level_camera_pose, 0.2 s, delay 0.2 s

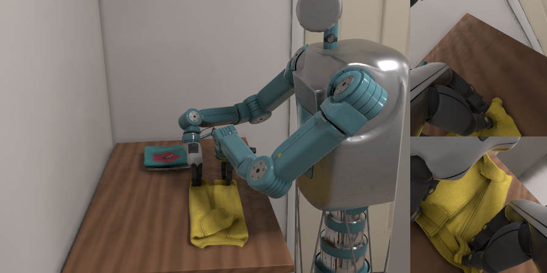R -49 665 1487, 0 100 0, 4 0 -100, 0, tips 14 35 125, 21 49 125, 4 51 126. L 58 664 1494, 0 100 1, 5 1 -100, 0, tips 14 -36 125, 21 -52 126, 3 -51 126. Base. Camera 683, -1 32 95, 100 3 0
R488666622500600500504500400000t500500500i500500500m500500500 L514666623500600501505501400000t500500500i500500500m500500500 B500500500

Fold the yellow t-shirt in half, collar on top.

Rt505533485i498479490m501489494 L514666623500600500505500400000t504467485i498520490m502511494
